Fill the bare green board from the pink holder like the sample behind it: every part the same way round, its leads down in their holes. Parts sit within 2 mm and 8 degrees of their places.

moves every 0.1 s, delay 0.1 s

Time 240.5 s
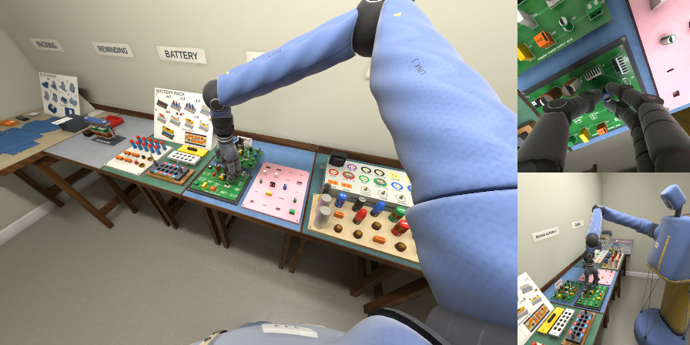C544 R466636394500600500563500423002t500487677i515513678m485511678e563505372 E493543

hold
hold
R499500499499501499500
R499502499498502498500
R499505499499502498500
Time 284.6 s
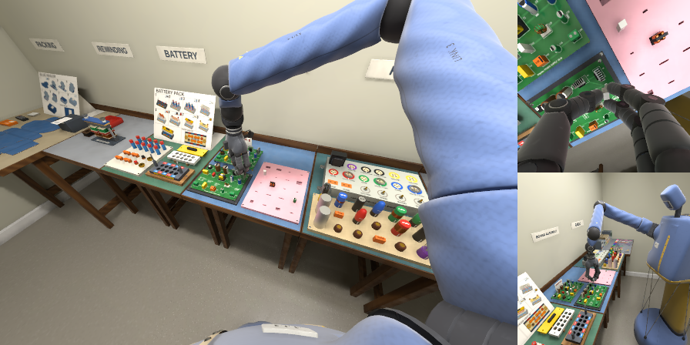C544 R470626391501600500568499426002t500488677i515514678m485510678e563497368 E493543

R453508490500471500500
R463512492500477501500
R474514495500484501500
R486514497501490501500
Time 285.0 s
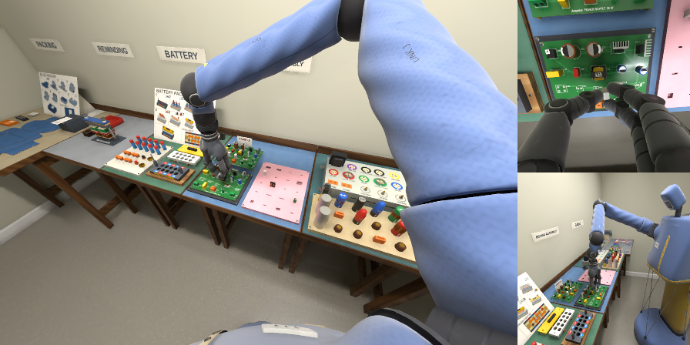C544 R452631388501600499591499459002t500488677i515514678m485510678e547498369 E493543

R493512497e491506502
R497507498500499501500e496503501
R499502499e500505502
hold
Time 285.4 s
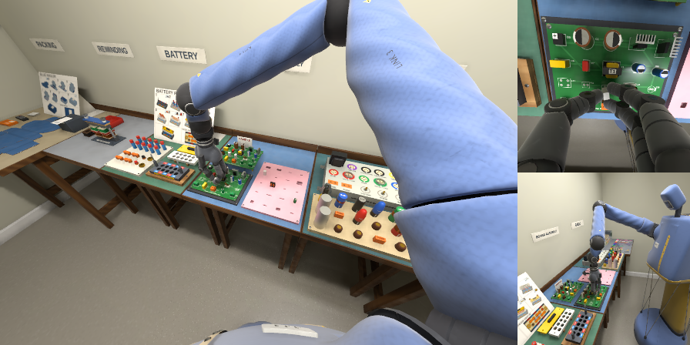C544 R449635387500600500594500465002t500488677i515514678m485510678e545500370 E493543

R500500499
hold
hold
hold
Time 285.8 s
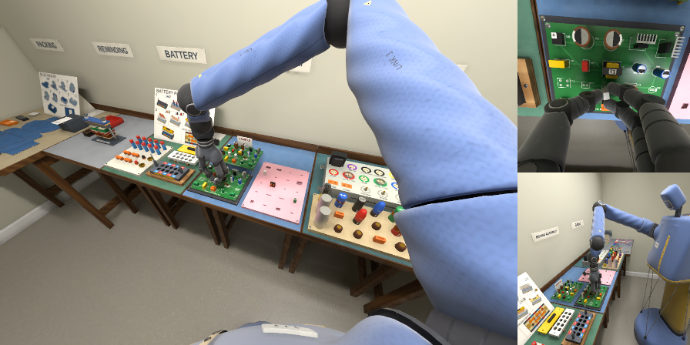C544 R449636387500600500594500465002t500488677i515514678m485510678e545500370 E493543

hold
R498499499500507496500
R497500500499513493500
R496501500499512494500
R498502499499509496500
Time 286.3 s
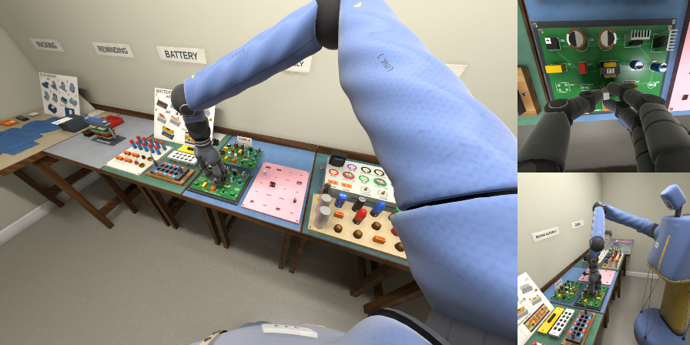C544 R448636388507600498588493453002t500488677i515514678m485510678e539501370 E493543

R499503499500505498500
R500504499
R500503499
R499502499
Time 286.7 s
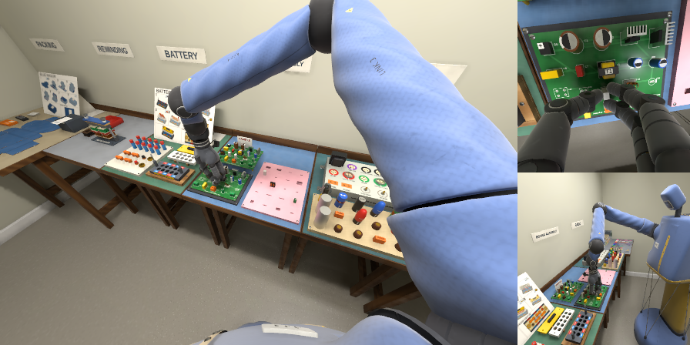C544 R448638387508600497586492449002t500488677i515514678m485510678e537503370 E493543

hold
hold
hold
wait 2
Rt500501500i500498500
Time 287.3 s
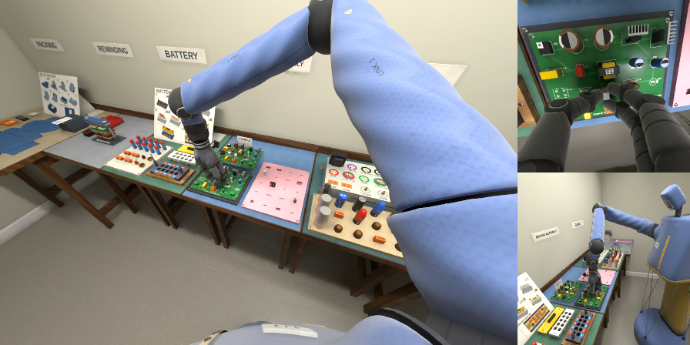C544 R448638388508600497586492449002t500488677i515514678m485510678e537503370 E493543

Rt500501500i500499500
Rt500498500i500502500m500502500
Rt500497500i500503500m500503500
Rt500496500i500504500m500505500
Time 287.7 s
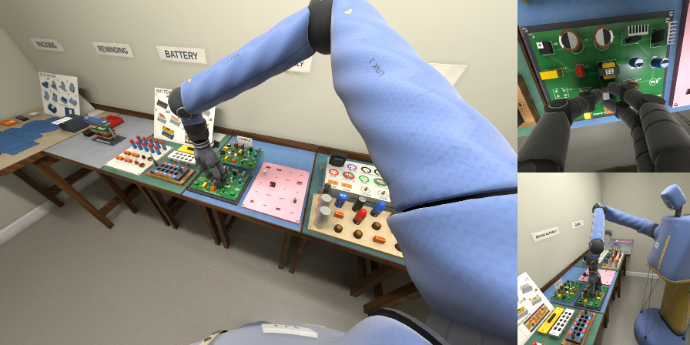C544 R448638388508600497586492449005t500486677i515516679m485512678e537503370 E493543

Rt500493500i500506500m500506500
Rt500495499i500502499m500505500
Ri500500499
Ri500498500
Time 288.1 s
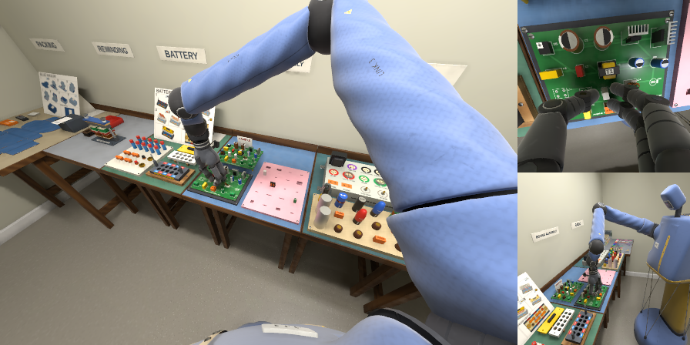C544 R448638388508600497586492449016t500480677i515519678m485518678e537503370 E493543

hold
R502493498
R507483497
R520475493500499500500
R538473488500497501500e541479494
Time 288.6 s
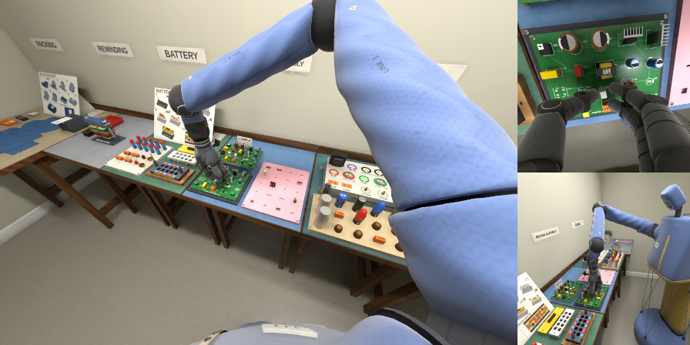C544 R451634387508600497586492449015t500480676i515518678m485518678e543499369 E493543

R553478484500497502500e555480493
R561490482500497502500
R564499481500496501500
R565502481500496501500
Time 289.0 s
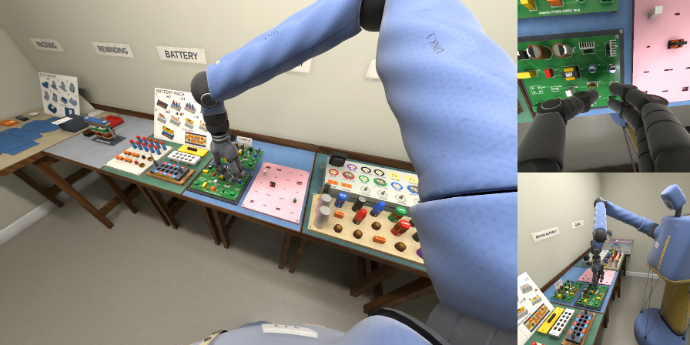C544 R474627380505600499588495453015t500480676i515518678m485518678e570492366 E493543

R564503481500496501500e566500488
R565505481499496501500e565502484
R564506480499496501500e566505482
R564507481500496501500e566509479
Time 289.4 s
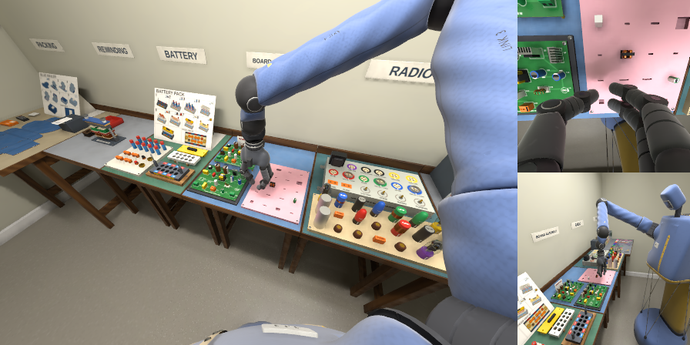C544 R503629372502600500591498459015t500480676i515518678m485518678e599493358 E493543

R559507483500496501500e561510477
R551507485500497500500e554511478
R539505488500498500500e544516482
R527505490500498500500e537523488
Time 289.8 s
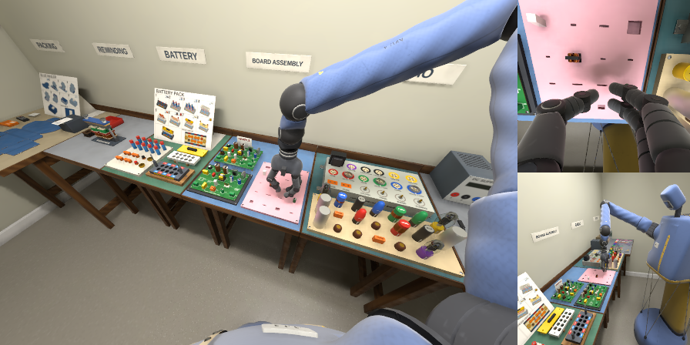C544 R527633365500600500593500464015t500480676i515518678m485518678e623498349 E493543

R516504494e524524495
R507502497
R501500499
hold
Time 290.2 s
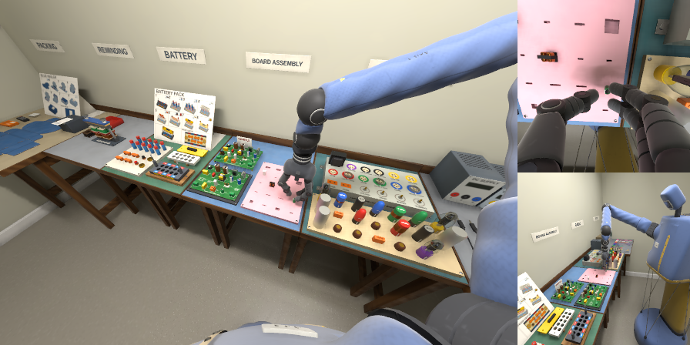C544 R533635363499600500594501465015t500480676i515518678m485518678e630503347 E493543

hold
hold
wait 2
R499499499
hold
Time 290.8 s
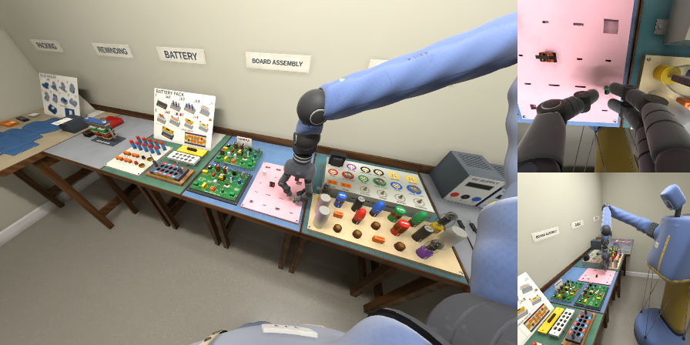C544 R534635363500600500594500465015t500480676i515518678m485518678e630503347 E493543

hold
R499503499
R499508498
R500511498
R500511499
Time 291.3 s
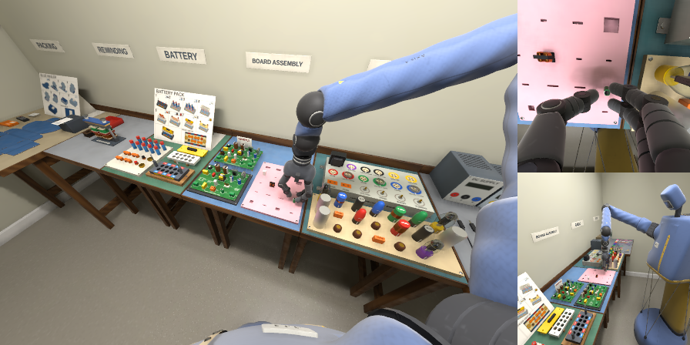C544 R534638363500600500594500465015t500480676i515518678m485518678e629506349 E493543

R499508499
R499504499
hold
hold
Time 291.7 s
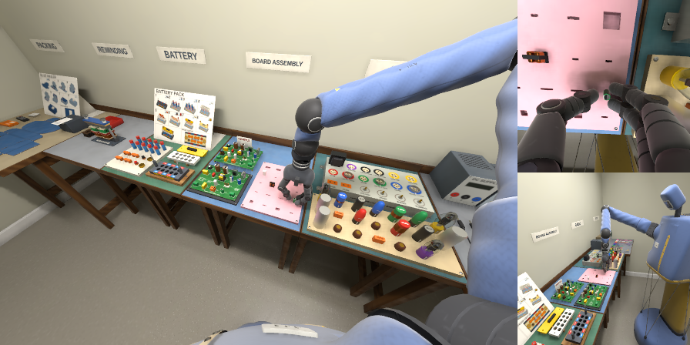C544 R534641363500600500594500465015t500480676i515518678m485518678e629508349 E493543

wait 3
Rt500505500i500495500m500495500
hold
R499498498i500494500m500495500
Rt500505500i500494500m500495500
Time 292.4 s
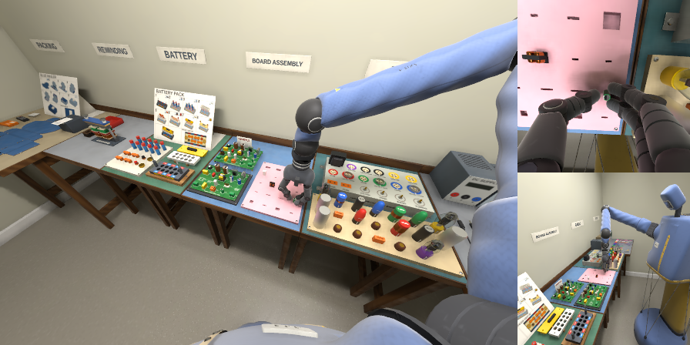C544 R534641363500600500594500465007t500484676i515514678m485514678e629508349 E493543

Ri500494500m500495500
R499499499t500504500i500495500m500495500
R499497499t500501499i500498499m500499499
R498494499
